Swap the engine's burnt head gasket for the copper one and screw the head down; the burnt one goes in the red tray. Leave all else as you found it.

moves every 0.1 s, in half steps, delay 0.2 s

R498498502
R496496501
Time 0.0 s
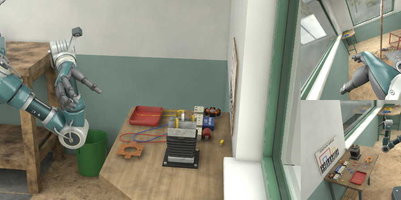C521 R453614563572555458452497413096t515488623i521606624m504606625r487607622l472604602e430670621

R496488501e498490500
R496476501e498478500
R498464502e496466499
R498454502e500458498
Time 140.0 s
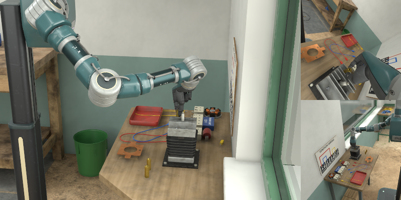C521 R525661646500600499507501600006t516532624i516562626m506545563r490543556l478542551e455620585

R499498504502618498500m500500501r500499501l500500501e427558513
R497500505500620498500i499501500m500499505r500499504l501498503
R496498503500622498500m500499506l501497504e458560553
R496498503500622500500t499499500r500499507l501497504
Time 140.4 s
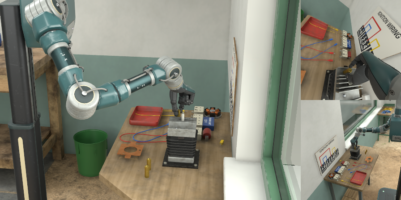C521 R525661647500600500572500569009t516530624i516563625m506545563r490542557l478542552e441630586

R498500502500624500500r500499505l500499505
R498500502498626500500m500500502r500499505l500501503
R497500505498626500500m500500502r500500502l500501503
R495500505498624502500m500500502r500500501e538514618
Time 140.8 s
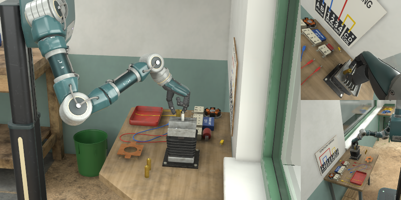C521 R525661647500600501600500491009t515530624i516564625m506544569r490541564l479538558e438642605

R495500505498606502500m500500502r500500501
R494500503496580503500m500500502
R494500503496546503500m500500502
Rm500500502
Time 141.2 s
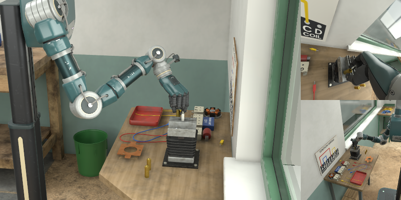C521 R525661647501600501563501422009t515530624i516564625m507543571r490540566l478539560e444644625

R496498503498504500500m500500502
hold
hold
R499500504500498500500t500501500
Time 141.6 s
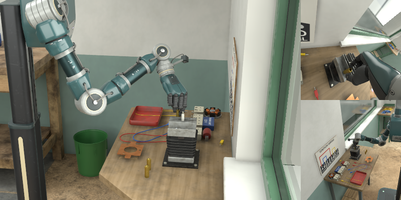C521 R524661647500600500551500414009t515530624i516564625m507543573r490540566l478539560e445643628

R498500502500496500500t500504500i500496500
R498500502500494500500
R498498502500490500500t500504500i500496500
R498498502500470500500t500503500
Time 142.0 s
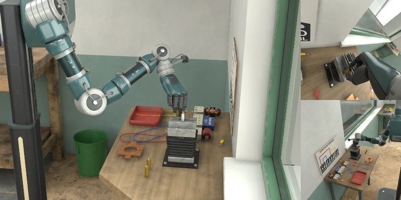C521 R524661647500600500554500416005t515533624i515561625m507543574r490540566l478539560e445643627

R498498502500446500500t500501499i500497499e483500442
R498500500500416500500t501507498i502491497m500500498r500500498l500500498
R500500500500392500500t501513496i502485495m500500497r500500497l501500497
R500498502500380500500t501515495i503485494m500500497r500500497
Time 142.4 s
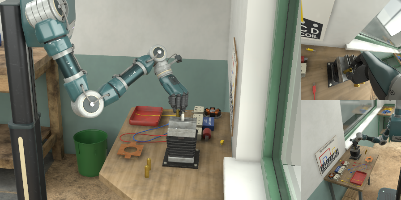C521 R525661647499600500580500440003t515534624i516560625m507543573r490540566l478539559e441643617

R500498502500376500500t501515495i503485495m500500497r500500497l501501497e487456375
R500498502502376500500t501515495m500500497r500500497
R500498502502378500500m500500497r500500497l500500498
R501498504502380500500m500500497r500500497l500500498
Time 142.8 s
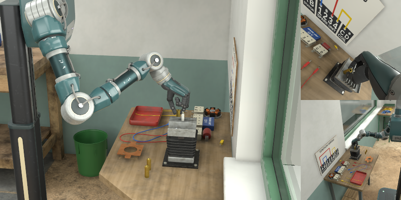C521 R525661647499600499598501521001t515535624i517559625m507543569r490540562l479540555e439635593

R500500502502382500500
R500500502502382500500m500500497r500501497l500501498e552454486
R500500502502382500500
R501500504502380502500
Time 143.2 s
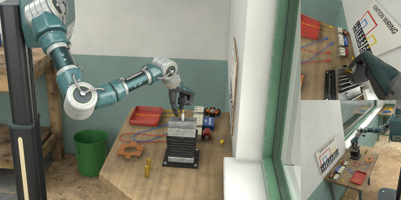C521 R525661646500600499550501587001t515535624i517559625m507544566r490540559l479540553e447623582

R500500502502378502500t502516494m500501498r499501499l500501498
R501500504500378500500
R499500504500378500500
R499500504500396500500t501515495m500501499r500501499
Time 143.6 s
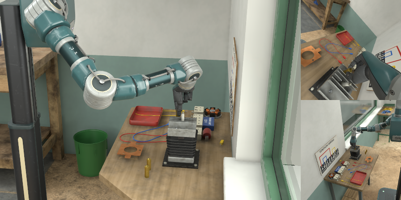C521 R525661647501600500468500595002t516535624i517559625m507544563r490542557l478542551e463617591

R499500504500420502500
R496496503498452502500e535472527
R496492501
R496492499498496500500
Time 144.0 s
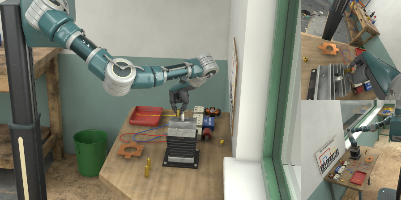C521 R525661647500600501420500560002t515535624i517559625m507545562r490542556l478542551e474610601

hold
hold
Rt504515495r500501500
R499498504
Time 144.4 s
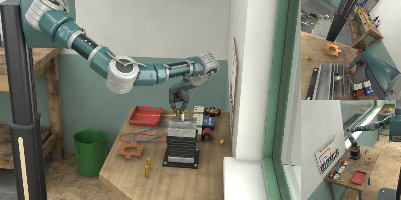C521 R525660647500600500420500560002t515535624i517559625m507545562r490542556l478542551e475609600

R498486502500502500500e505488495
R496472501500504500500e506478485
R482450487500518498500e488474451
R464434473500536498500e464482423
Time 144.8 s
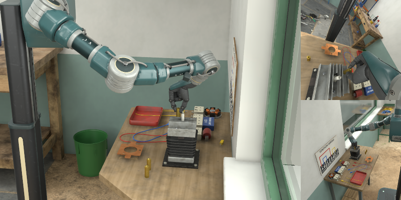C521 R525657647500600500421500561002t516535624i517559625m507545562r490543556l478542551e475607598

R437450447500558500500e422498391
R414486430500574502500e380516379
R405526422500588502500e348516378
R408550425500594500500
